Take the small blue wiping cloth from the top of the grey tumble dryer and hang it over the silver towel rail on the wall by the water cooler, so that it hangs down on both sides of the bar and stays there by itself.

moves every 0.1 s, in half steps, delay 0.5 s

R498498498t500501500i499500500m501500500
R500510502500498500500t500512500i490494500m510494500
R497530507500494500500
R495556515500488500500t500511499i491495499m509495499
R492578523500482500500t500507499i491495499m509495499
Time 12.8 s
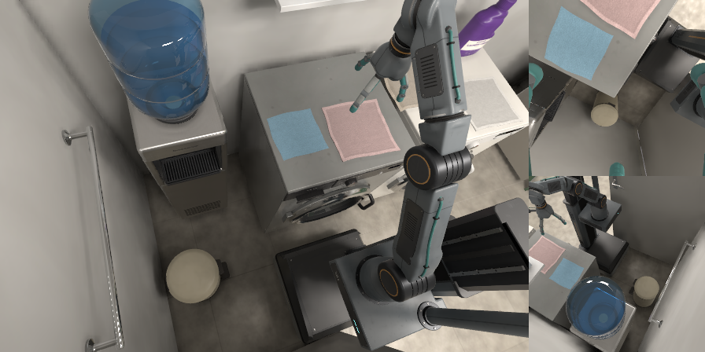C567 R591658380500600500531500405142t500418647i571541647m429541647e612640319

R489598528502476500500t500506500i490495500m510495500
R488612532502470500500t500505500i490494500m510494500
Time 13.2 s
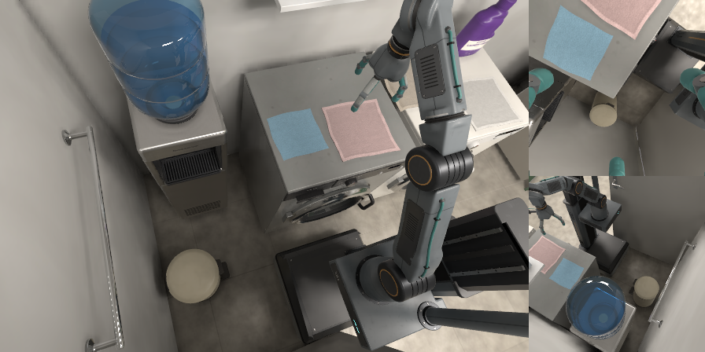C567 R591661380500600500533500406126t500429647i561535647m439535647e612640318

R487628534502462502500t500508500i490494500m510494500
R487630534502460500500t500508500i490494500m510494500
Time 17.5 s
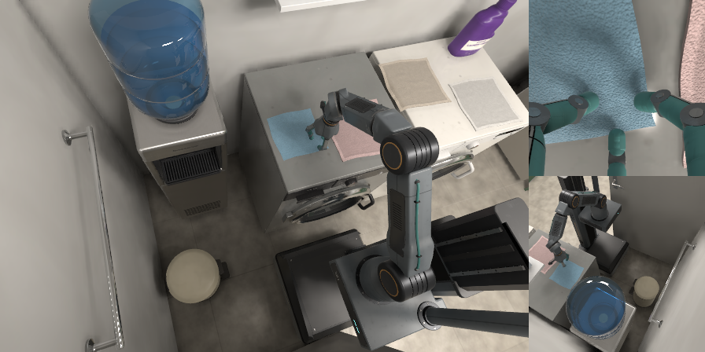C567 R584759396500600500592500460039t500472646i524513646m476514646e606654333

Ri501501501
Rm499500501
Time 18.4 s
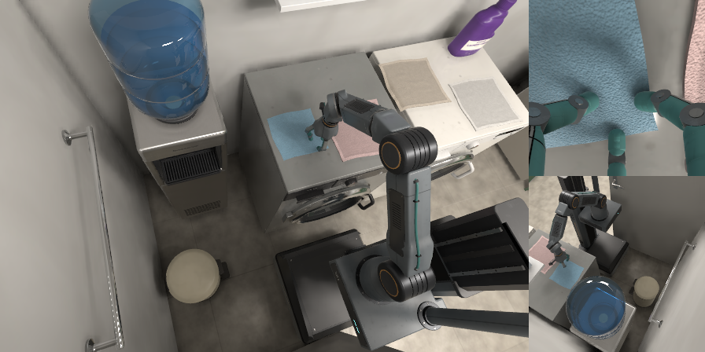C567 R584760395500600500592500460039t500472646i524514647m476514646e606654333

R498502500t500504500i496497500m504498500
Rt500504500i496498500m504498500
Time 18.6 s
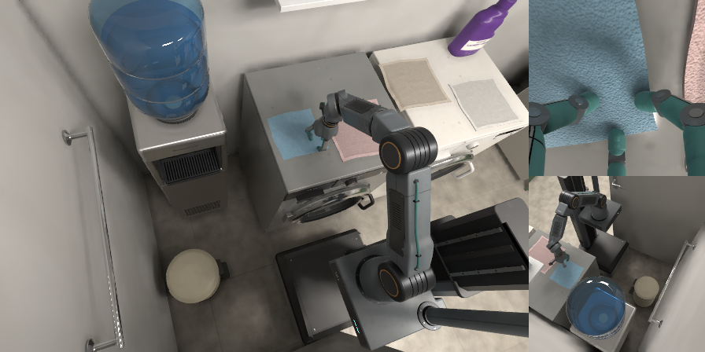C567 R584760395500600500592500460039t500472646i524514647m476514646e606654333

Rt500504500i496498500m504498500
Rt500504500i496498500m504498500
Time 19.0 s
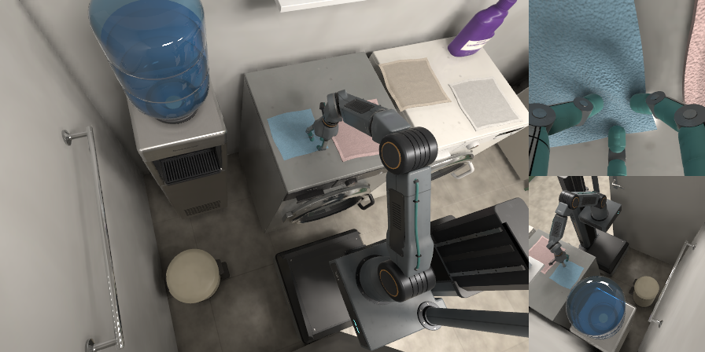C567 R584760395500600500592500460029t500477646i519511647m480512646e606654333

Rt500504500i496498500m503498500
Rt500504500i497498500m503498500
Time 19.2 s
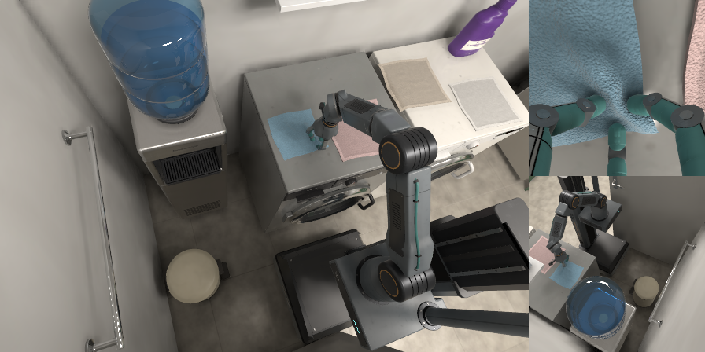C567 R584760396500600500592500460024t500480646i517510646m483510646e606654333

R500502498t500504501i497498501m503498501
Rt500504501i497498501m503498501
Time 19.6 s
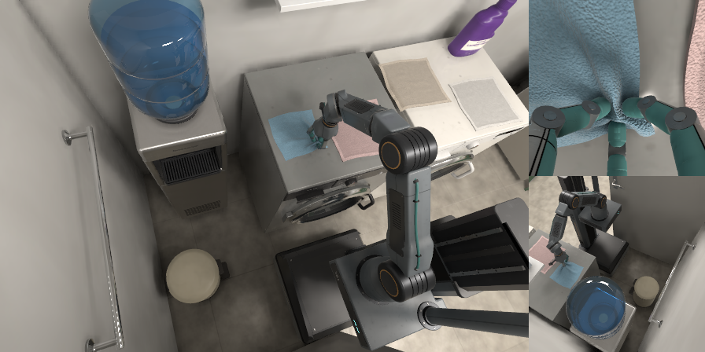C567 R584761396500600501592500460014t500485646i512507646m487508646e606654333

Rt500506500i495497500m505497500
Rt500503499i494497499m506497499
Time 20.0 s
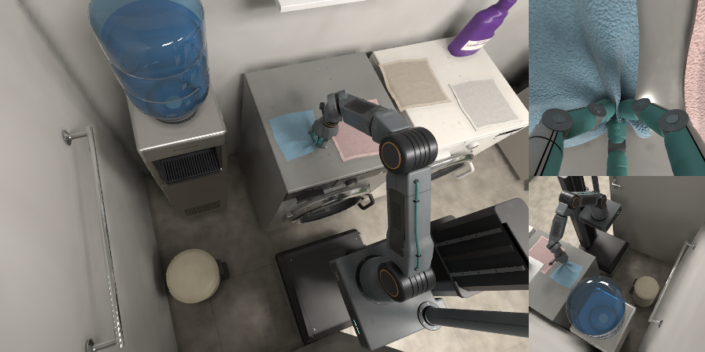C567 R584760396500600501592500460004t500490647i508505647m491505647e606654333

R498504498t500530480i466481470m533481470
Rt500534476i462479463m538479464
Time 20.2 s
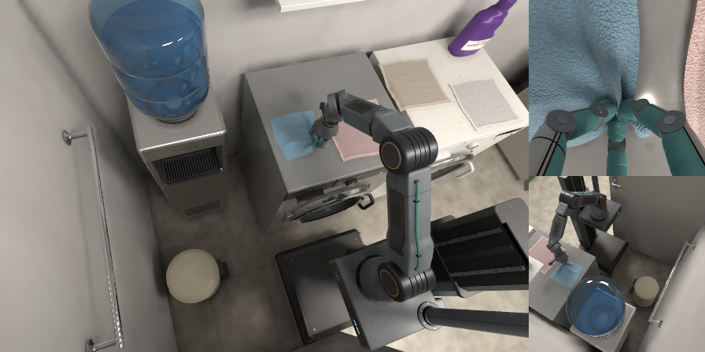C567 R584760396500600501592500460003t500491648i508505648m491505647e606654333

Rt500533476
hold
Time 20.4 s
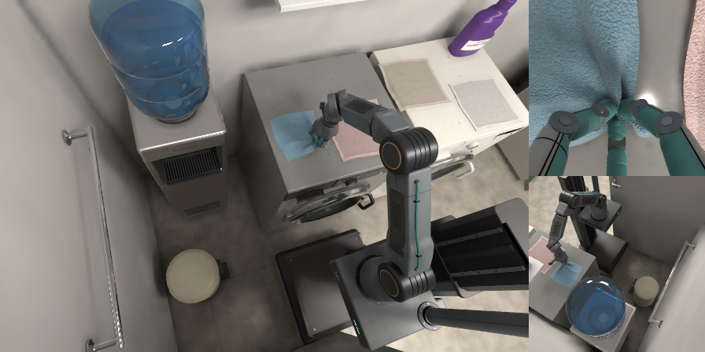C567 R584760396500600501592500460003t500491649i508504648m491505648e606654333

hold
hold
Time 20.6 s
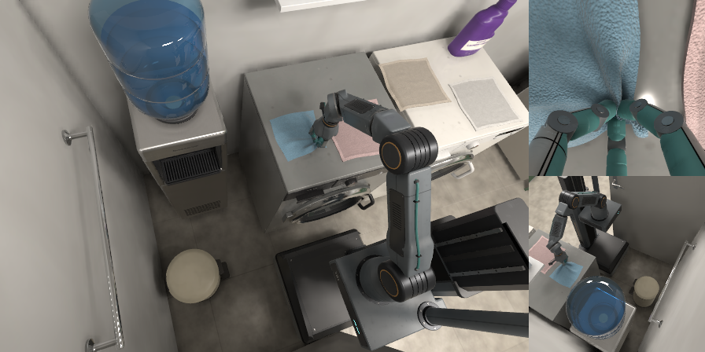C567 R584760395500600501592500460002t500492648i507504648m492505647e606654333

R500486498
R500472500
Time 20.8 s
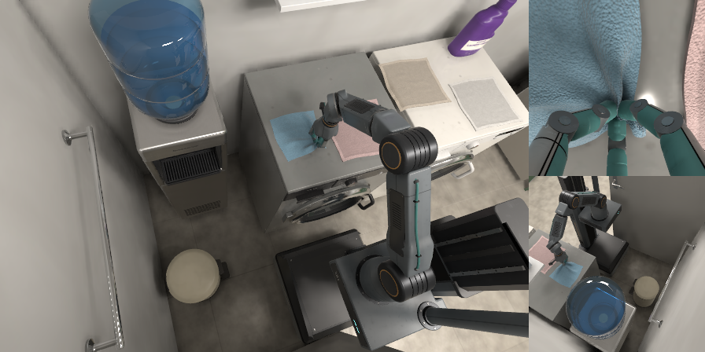C567 R584760395500600500592500460001t500493647i507504647m492505647e606654333

R500448500
R500428500500498500500
R498404498500496500500
R498384498500494500500
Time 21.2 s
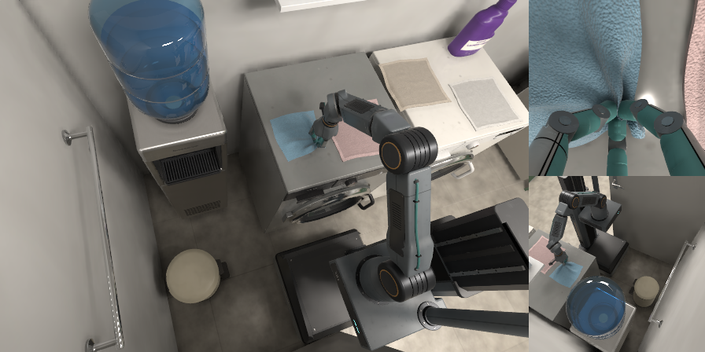C567 R584760395500600500592500460001t500493647i507504647m492505647e606654333

R498368498500492502500
R500358498502490502500
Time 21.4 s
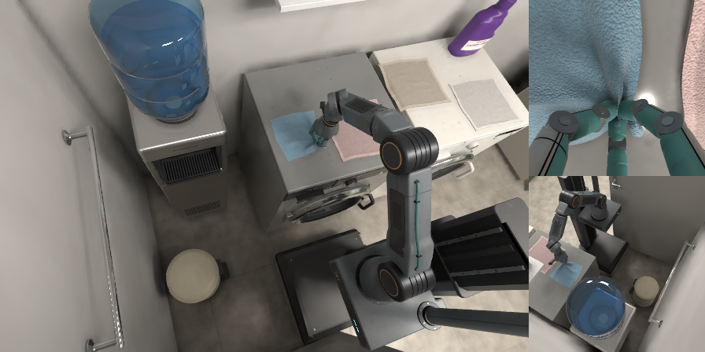C567 R584758395500600500592500460001t500493647i507504647m492505647e606654333

R499354494502488509500
R494352491504486513500
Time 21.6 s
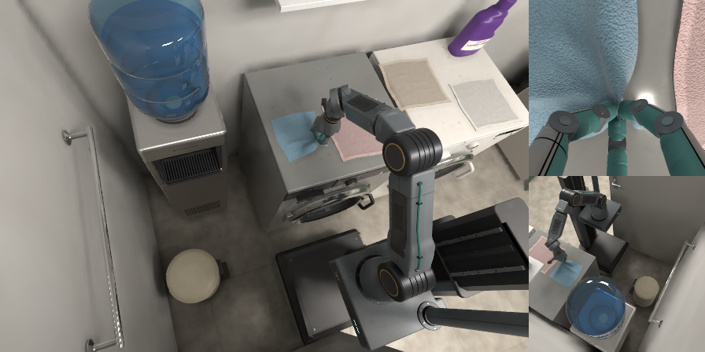C567 R584752396500600500592500461001t500492647i507504647m492505647e606652331

R487354481505486519500
R477358473506486522500
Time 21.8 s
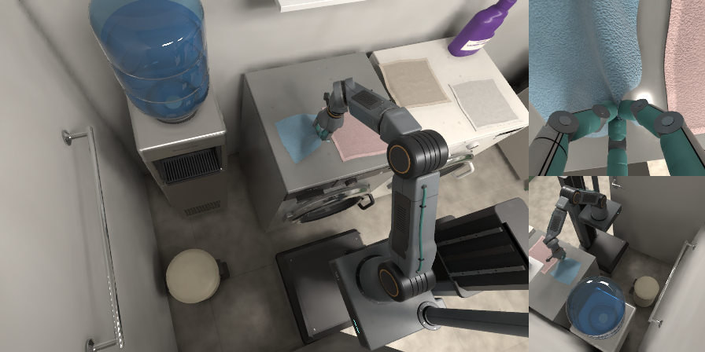C567 R583743396500600500593500462001t500493647i507504647m492505647e607649328

R465364461507486526500
R453372448507484526500
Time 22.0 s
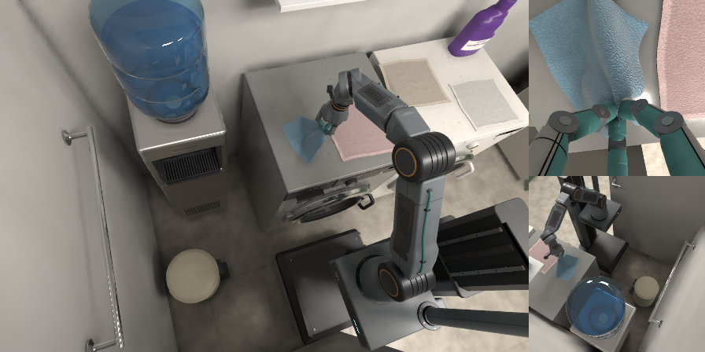C567 R583732396499600501594501465001t500493647i507504647m492505647e609646325

R439386436507484528500
R429398425507484528500
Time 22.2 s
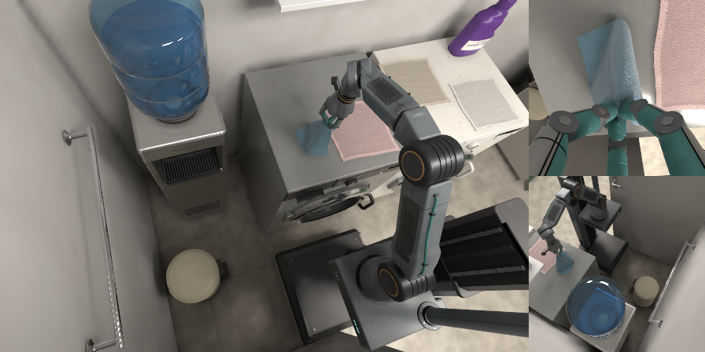C567 R583721395495600502595505469001t500493647i507504647m492505647e610643322

R420414416505484529500
R414428408504484531500
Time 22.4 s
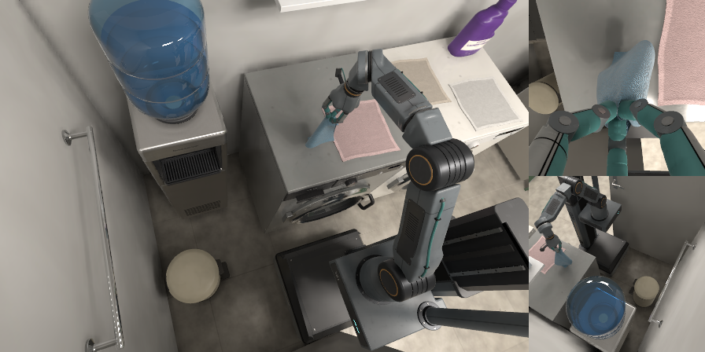C567 R581709393489599503595512472001t500493647i507504647m492505647e612640318

R408440403504482533500
R405450401504482533500
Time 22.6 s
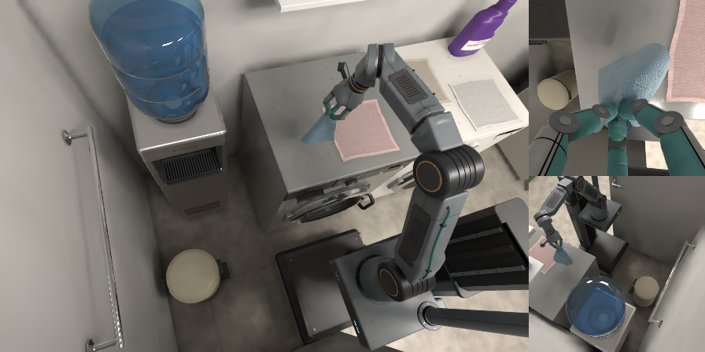C567 R577699389482598505595519477001t500493647i507504648m492505647e614636313

R405454401502482533500
R405458401502482533500
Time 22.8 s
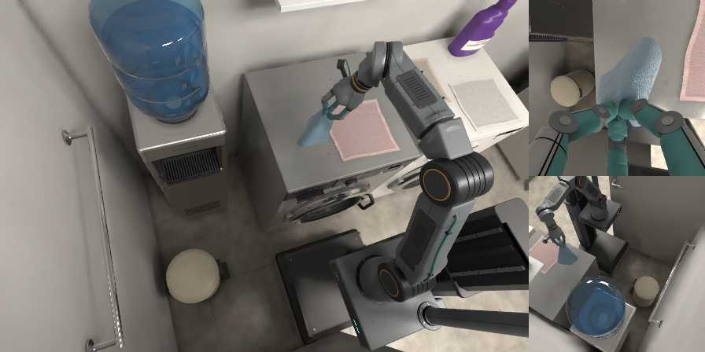C567 R571691383474596506595527481001t500493647i508504648m492505647e615633307

R403458400502482535500
R403458400502482535500
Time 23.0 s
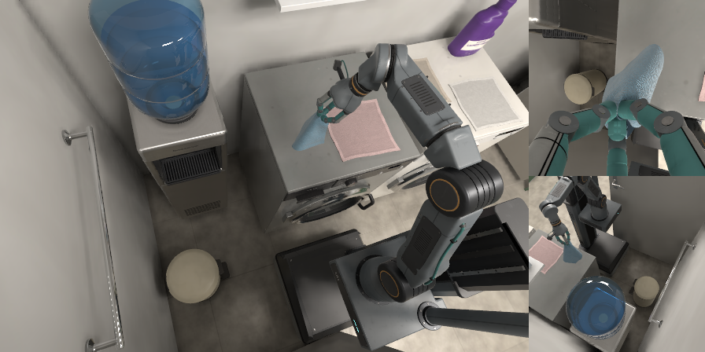C567 R564686376466594506593535486001t500493647i508504648m492505647e615630301

R403458400500484535500
R403460400498484534500
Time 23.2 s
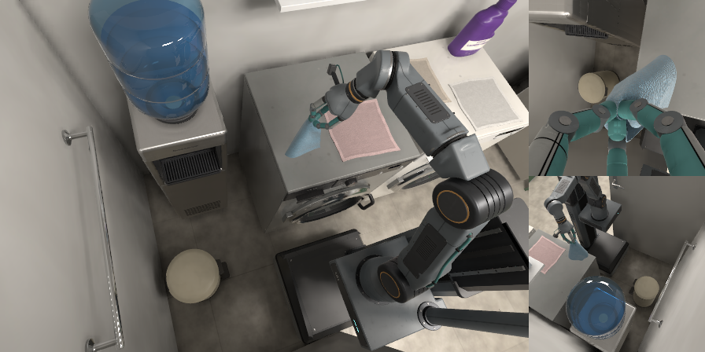C567 R556682368457590505590543491001t500493647i508504648m492505647e616628295

R403460400498482534500
R403458400497482536500
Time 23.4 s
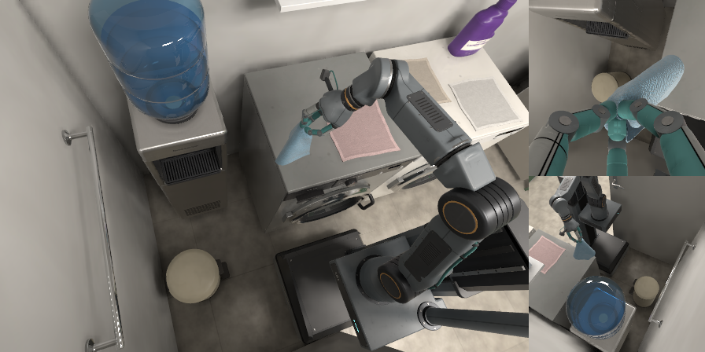C567 R548678360449586503586551496001t500493647i508504648m492505647e617626290

R402458402498482534500
R402458402496484534500
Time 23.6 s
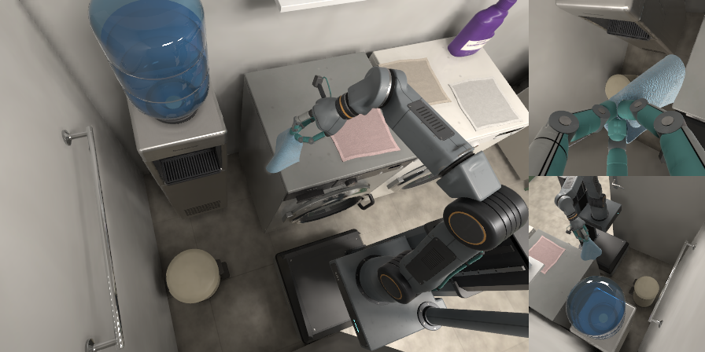C567 R540675353441581501581559500001t500493647i508504648m492505647e618625286

R402460402496484534500
R401460402494484533500
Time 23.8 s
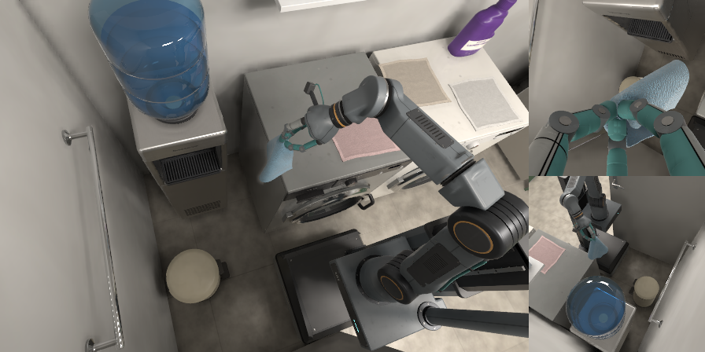C567 R532672345434575498575566503001t500493647i508504648m492505647e618624282

R401460402494484531500
R401460402494484531500
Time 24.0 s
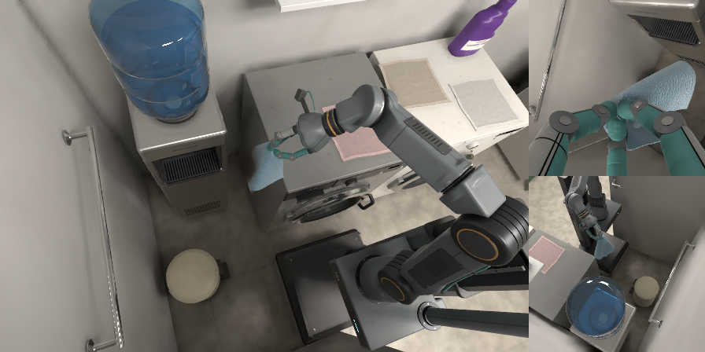C567 R525668337428569494569573506000t500493647i508504648m493505647e619624279

R401460402494486529500
R401460402492486529500
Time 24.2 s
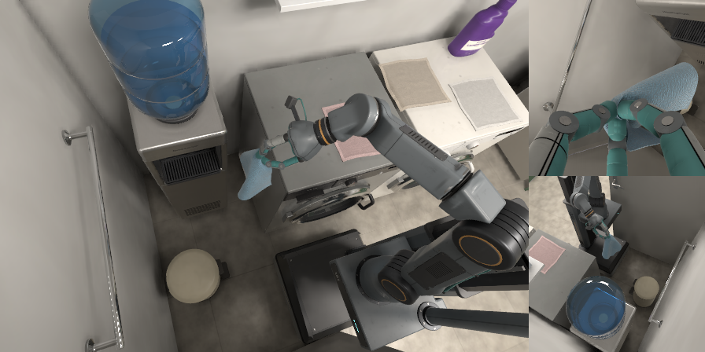C567 R517665329422562490562578508000t500493647i508504648m493505647e619624277

R402460402493486527500
R406460407493486525500
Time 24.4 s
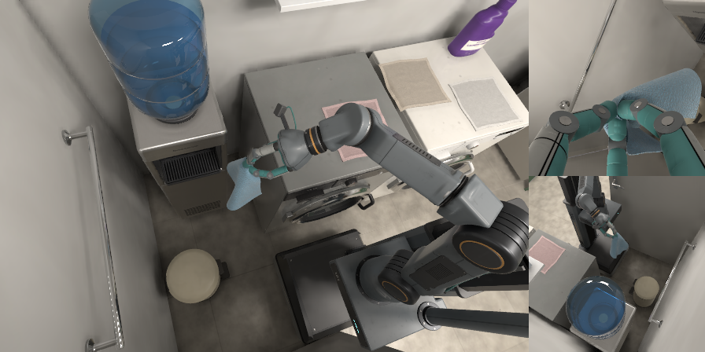C567 R509661321418555486554584510000t500493647i508504648m493505647e618624276

R414466415494488523500
R425468425494490519500
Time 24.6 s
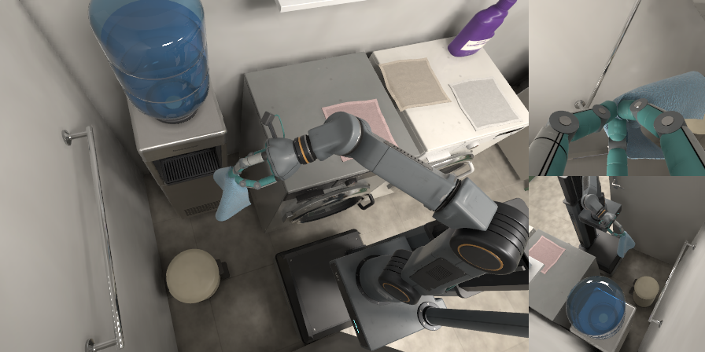C567 R501658313414548481547588511000t500493647i508504648m493505647e617624276

R440476440495494515500
R454480455496496511500
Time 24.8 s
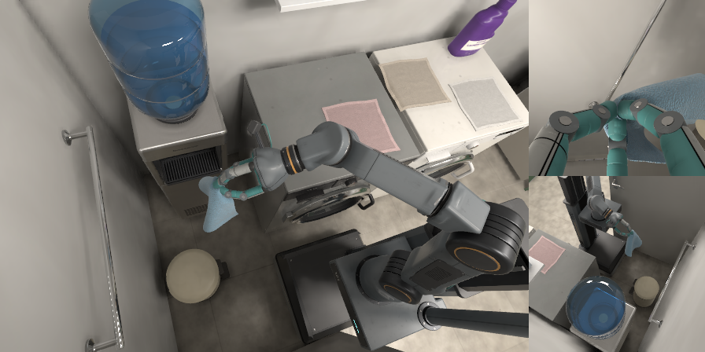C567 R493655305412541478540591511000t500493647i508504648m493505647e614624276

R471488470
hold
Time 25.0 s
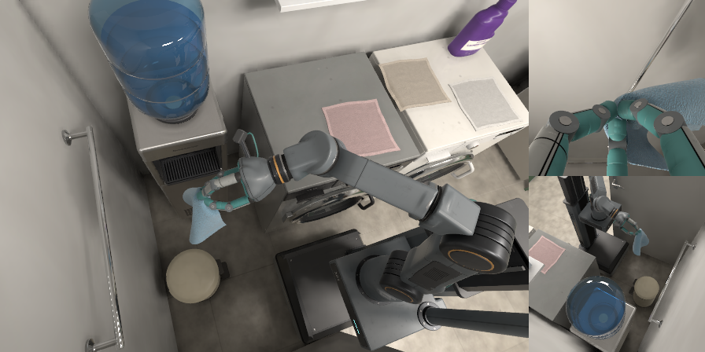C567 R485652297410535473533594510000t500493647i508504648m493505647e611625276

R495494493500498502500
hold
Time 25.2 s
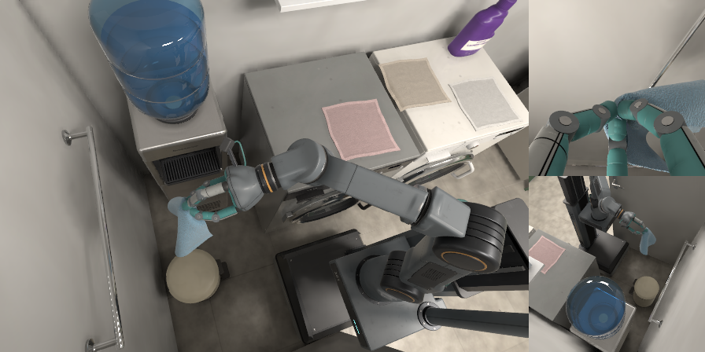C567 R479649291409530471528595510000t500493647i508504648m493505647e608625276

hold
hold
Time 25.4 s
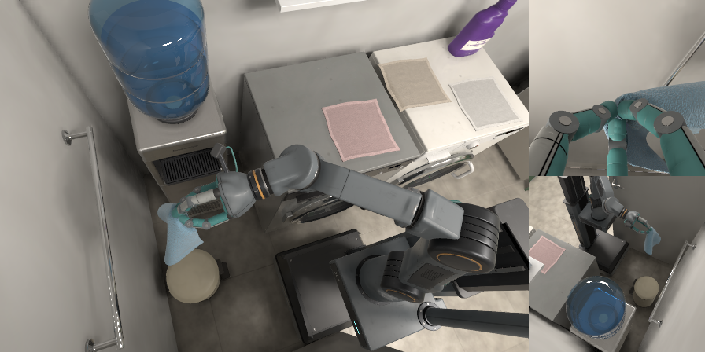C567 R476648288409527470525596509000t500493647i508504648m493505647e605626276

hold
hold
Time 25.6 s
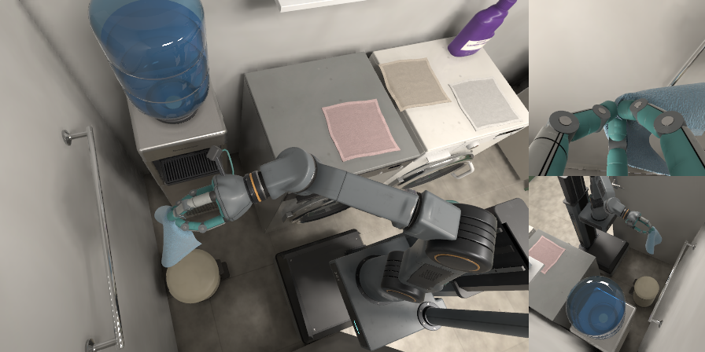C567 R475647287409526469525597509000t500493647i508504648m493505647e604626275

R502500502
hold
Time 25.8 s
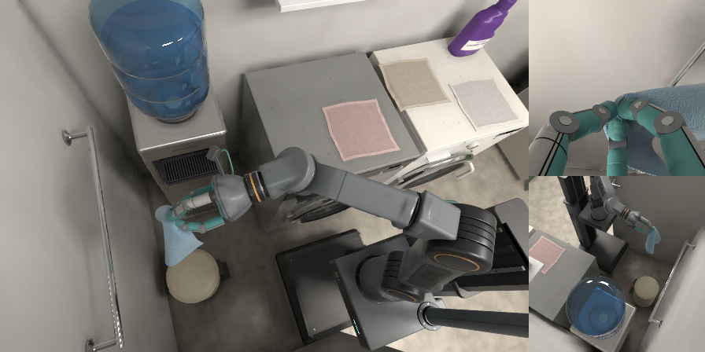C567 R475647286409526469524597509000t500493647i508504648m493505647e604626276

hold
hold
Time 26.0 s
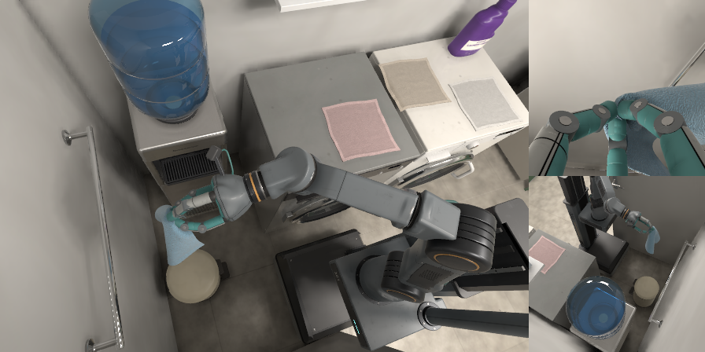C567 R475647286409526469524597509000t500493647i508504648m493505647e604626276

hold
hold
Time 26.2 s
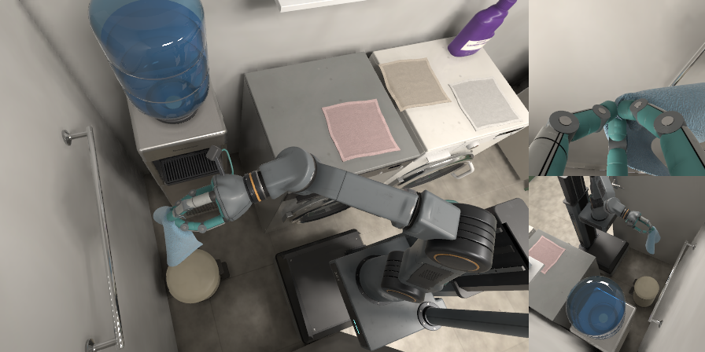C567 R475647286409526469524597509000t500493647i508504648m493505647e604626276

hold
R485500495500500502500
